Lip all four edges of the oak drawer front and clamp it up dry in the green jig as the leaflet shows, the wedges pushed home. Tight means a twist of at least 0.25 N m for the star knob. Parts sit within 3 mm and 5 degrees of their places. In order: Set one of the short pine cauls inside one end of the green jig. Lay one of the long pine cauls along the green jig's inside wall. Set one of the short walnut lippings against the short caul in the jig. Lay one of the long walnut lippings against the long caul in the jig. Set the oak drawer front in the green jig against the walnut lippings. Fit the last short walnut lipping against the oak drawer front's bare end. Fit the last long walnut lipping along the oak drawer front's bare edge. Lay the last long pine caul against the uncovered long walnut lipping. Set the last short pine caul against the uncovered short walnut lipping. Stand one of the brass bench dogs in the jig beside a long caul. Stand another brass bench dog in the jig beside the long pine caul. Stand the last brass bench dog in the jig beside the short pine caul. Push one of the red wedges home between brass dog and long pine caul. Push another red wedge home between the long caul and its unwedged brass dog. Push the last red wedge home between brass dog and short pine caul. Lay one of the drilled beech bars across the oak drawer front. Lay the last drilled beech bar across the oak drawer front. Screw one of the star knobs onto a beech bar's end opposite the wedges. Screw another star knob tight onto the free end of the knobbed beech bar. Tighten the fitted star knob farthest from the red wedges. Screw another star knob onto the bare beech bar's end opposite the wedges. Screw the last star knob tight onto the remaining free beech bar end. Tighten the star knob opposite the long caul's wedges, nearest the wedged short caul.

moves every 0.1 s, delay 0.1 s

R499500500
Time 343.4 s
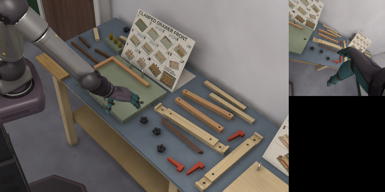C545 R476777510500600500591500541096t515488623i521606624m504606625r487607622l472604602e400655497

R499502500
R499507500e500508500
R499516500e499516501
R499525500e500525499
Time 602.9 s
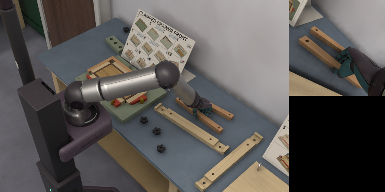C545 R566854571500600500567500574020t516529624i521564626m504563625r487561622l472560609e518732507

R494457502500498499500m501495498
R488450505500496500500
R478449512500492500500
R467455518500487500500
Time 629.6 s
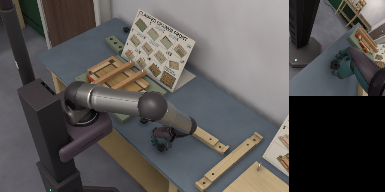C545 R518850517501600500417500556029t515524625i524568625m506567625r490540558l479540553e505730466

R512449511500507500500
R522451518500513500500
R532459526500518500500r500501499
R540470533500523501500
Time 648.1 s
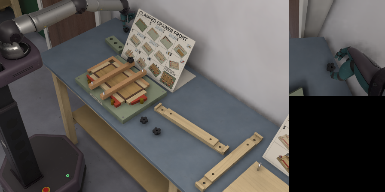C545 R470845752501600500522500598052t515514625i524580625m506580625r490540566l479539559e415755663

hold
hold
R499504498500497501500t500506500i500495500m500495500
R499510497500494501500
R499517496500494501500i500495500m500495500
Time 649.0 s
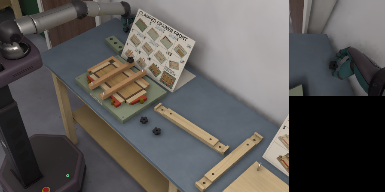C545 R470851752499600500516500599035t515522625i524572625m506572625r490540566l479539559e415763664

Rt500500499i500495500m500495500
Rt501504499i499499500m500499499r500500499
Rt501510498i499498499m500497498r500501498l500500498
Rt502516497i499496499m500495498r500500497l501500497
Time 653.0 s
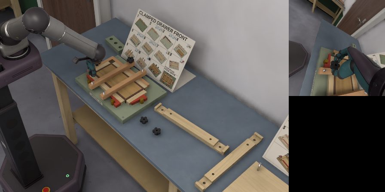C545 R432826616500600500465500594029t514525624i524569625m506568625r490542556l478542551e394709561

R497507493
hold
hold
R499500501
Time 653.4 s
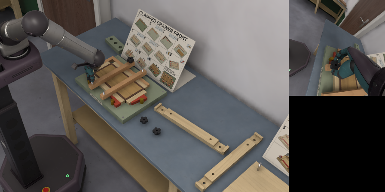C545 R430829611499600500463500593029t514525624i524569625m506568625r490542556l478542551e394711559

hold
hold
R499500501
R499500502
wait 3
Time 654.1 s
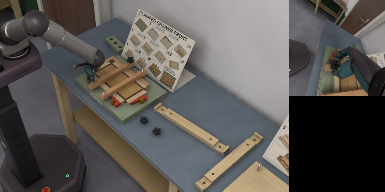C545 R430829611499600500463500593029t514525624i524569625m506568625r490542556l478542551e394712559

hold
R499502501501500498500
R499503501502500497500
R499505501502500497500
R499505500502500498500
R499506500
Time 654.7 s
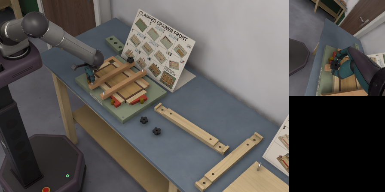C545 R430830612502600501463500593029t514525624i524569625m506568625r490542556l478542551e394712558

R499500500500500500500
R500499500
hold
hold
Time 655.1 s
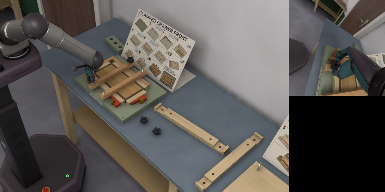C545 R430831612502600502463499593029t514525624i524568625m506568625r490542556l478542551e394713557

hold
hold
hold
R499500500500500499500
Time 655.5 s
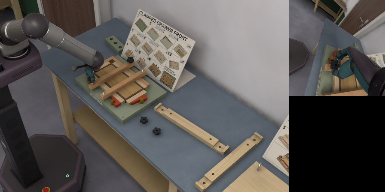C545 R431831612502600502463499593029t514525624i524568625m506568625r490542556l478542551e394713557

hold
R499501500
R499502501
R499502501t502514497i499494499m500494499r500501500
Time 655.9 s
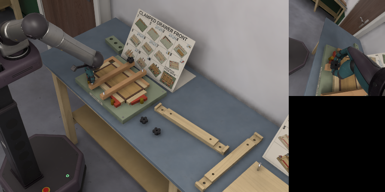C545 R431831612503600502463499593029t514525624i524568625m506568625r490542556l478542551e394713557

R499502501
hold
R499502501
hold
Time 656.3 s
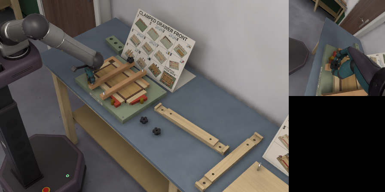C545 R431832612503600502463500593029t515525624i524569625m506568626r490543556l478542551e394714557

R499502501
hold
R499502500
hold
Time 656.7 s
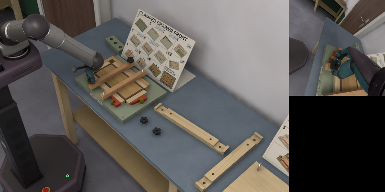C545 R431833612503600502463500593029t515525624i524568625m506568626r490543556l478542551e394714557

R499502501
R499501501
R499502501
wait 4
R499501500
hold
hold
R499500501
R499499500
hold
R498499500
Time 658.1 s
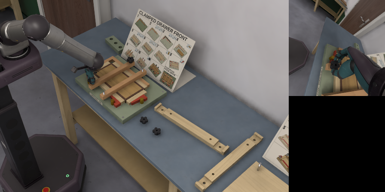C545 R431833612503600502463499593029t515524624i524568625m506568626r490543556l478542551e395715557

R498498501
R498499501
hold
R498501501
hold
R499502501
R499503501
hold
R499503500
hold
R499502500
hold
R499501500
hold
R499501501
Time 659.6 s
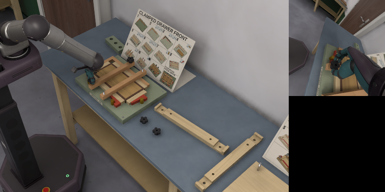C545 R431833612503600502463499593029t515524624i524568625m506568625r490543556l478542551e395715557

R500500502
hold
R500499501
R500498500
R500499500
R500500501t500514496m500494497
R500501501
R499502500
R499502500
R499503500
R500502501
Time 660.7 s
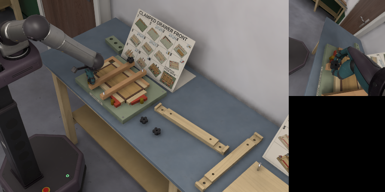C545 R431833612503600502463499593029t515525624i524568625m506568625r490543556l478542551e395715557

R501501500
R500500499
R499500499
hold
R499501500
R499502500
hold
R499502499
R500501499
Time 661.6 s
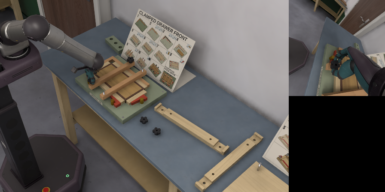C545 R431833611503600502463499593029t515525624i524569625m506569625r490543556l478542551e395715557

R498500499
R498500500
R498501500
hold
R498502500
hold
R497501500
R498500500
hold
R499501501
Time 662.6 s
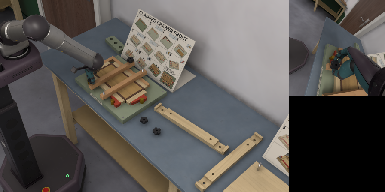C545 R431833611503600502463499593029t514525624i524569625m506569625r490543556l478542551e394715557

hold
R499502501
R498502500
R497501502
R498500502
hold
R499501501
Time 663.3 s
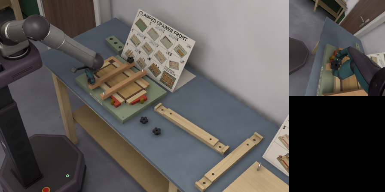C545 R431833611503600502463500593029t514525624i524568625m506568625r490543556l478542551e394715557

hold
R499502501
R498501502
R498500503
R499500502
hold
R499501501
hold
R499502501
R500501502
R499500503
R499500502
R499501501t501514497i499494498m500495499
hold
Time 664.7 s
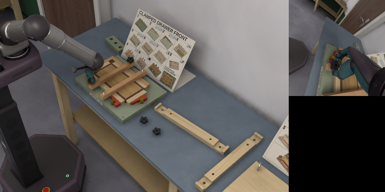C545 R431833612503600502463500593029t514524624i524568625m506568625r490543556l478542551e395715557

hold
R499502501
R499501502
R500500502
hold
R500500501
R500501501
hold
R500502501
R501501501
R501500501
hold
R500501501
R500501500
R500502500
hold
R501501501
R502500500
R503500500
R502499499
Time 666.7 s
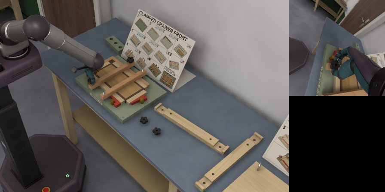C545 R431833611503600502463499593029t515525624i524568625m506568625r490543556l478542551e395715557

R500499500
R500500501
hold
R500501501
R500502501
hold
R501501500
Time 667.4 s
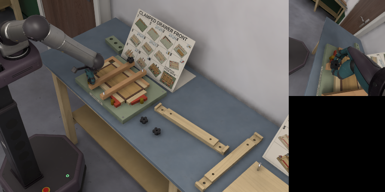C545 R431833611503600502463499593028t515526624i524569625m506569625r490543556l478542551e395715557

R502500500
R500499499
R499500500
R499501500
hold
R499502500
hold
R500501499
R499500498
R498500498
R498499499t501512498i498492499m500493498
R498499499
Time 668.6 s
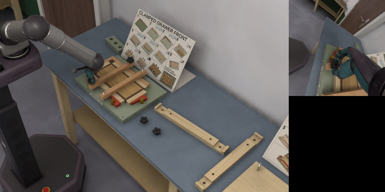C545 R431833611503600502463499593028t514526624i524569625m506569625r490543556l478542551e394715556

hold
R499501500
hold
R499502500
hold
R498502499
R496500499
R496500500
hold
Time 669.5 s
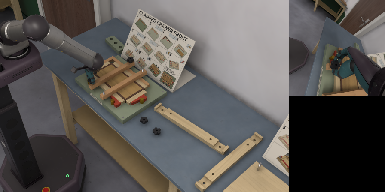C545 R431833611503600502463500593029t514526624i523569625m506569625r490543556l478542551e394715556

R496499500
R497499500
R498500501
R499501501
hold
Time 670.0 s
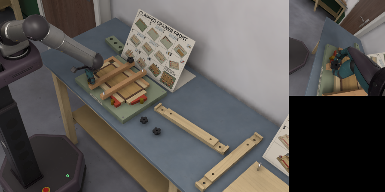C545 R431833611503600502463500593029t513525624i523568625m506569625r490543556l478542551e394714557

R498502500
R497502501
R496501501
R497499502
R498500501
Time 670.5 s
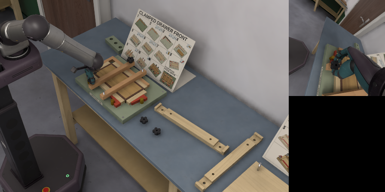C545 R430833611503600502463500593029t513525624i523568625m506568625r490543556l478542551e394714557

R499500501t503514497i499493498
R499501501
R499502501
hold
R498502501
R497500503
R497500504
hold
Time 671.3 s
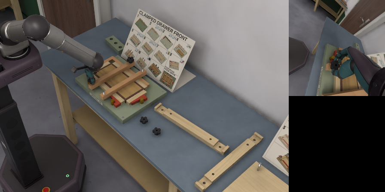C545 R431833612503600501463500593029t514524625i524568625m506568625r490543556l478542551e394714557

R498498504501500500500
R498498502
R498500501
hold
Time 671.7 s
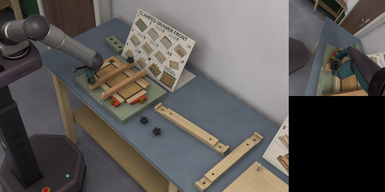C545 R430833612503600502463500593029t514523625i524567625m506567625r490543556l478542551e394714557

R499501501
R499502501
hold
R498502502
R499500504
R500499503
R500500501
hold
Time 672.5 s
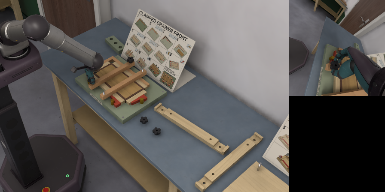C545 R431833612503600502463500593029t514523625i524567625m506567625r490543556l478542551e394715557

R500501501
hold
R500502501
R500501502
R501500503
R501500502
R500500501
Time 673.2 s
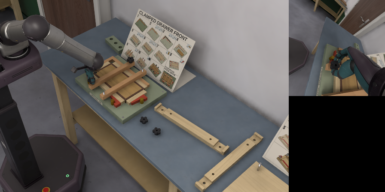C545 R431833612503600502463499593029t515524625i524567625m506567625r490543556l478542551e395715557

hold
hold
R499502504500500501500t501510498i499496499m500497499
R497503507499500502500t500503500i500499500m500499500
R496505510t500499500i500501500m500501500
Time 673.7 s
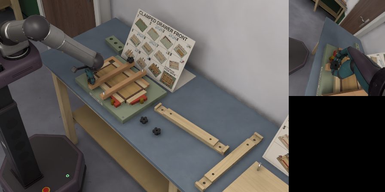C545 R431833612502600502463499593029t515523625i524567625m506567625r490543556l478542551e395715557

R494505512499500502500t500498500i500504500m500504500
R487505511499500502500t500498499i500507500m500507500
R480503510t500494499i500512500m500513500r500500503l500500503
R477502513i500510500m500511500r500499504l501498505
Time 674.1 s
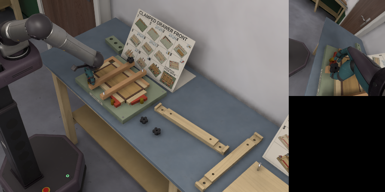C545 R429835615501600500463501593047t513510625i524573625m506572625r490543556l478542551e397715559

R479501518i500507500r500496505l500499503
R487500523t504508500r500498505l501498504
R497500527t501511500r500501504l501499504
R510499524t498513500r500501503l501499503
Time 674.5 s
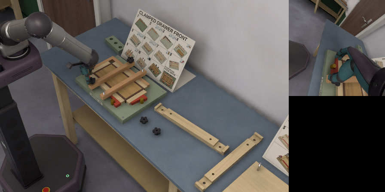C545 R423835620500600500464500593063t520504624i524581625m506581625r490540563l478540557e397713560

R520500518t494512499r500500502l500500502
R525500505t492507499
R525500493t492502500
R519500483t493498500
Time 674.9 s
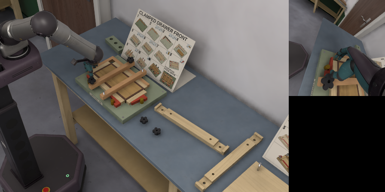C545 R428835625500600500463500593047t517519623i524582625m506582625r490541565l478539559e401715563

R511501477t495495501r500500501
R499501475t498492501
R488500477t501491501
R479500484t504491501
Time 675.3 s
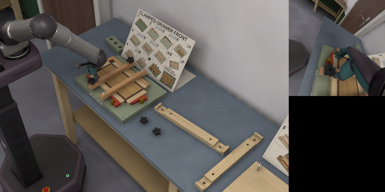C545 R432835618500600500463500593050t508517624i524582625m506582625r490541566l478539560e400716561

R473500494t508494501
R473500506t510498501
R477500516t511503501
R487499524t508508500
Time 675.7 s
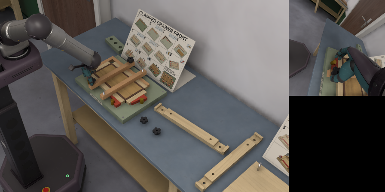C545 R425835616500600500463500593064t513502624i524582625m506582625r490541566l478539560e396714559

R498499526t504510500
R511499523t500511500
R520500517t496510500
R525500505t494507500
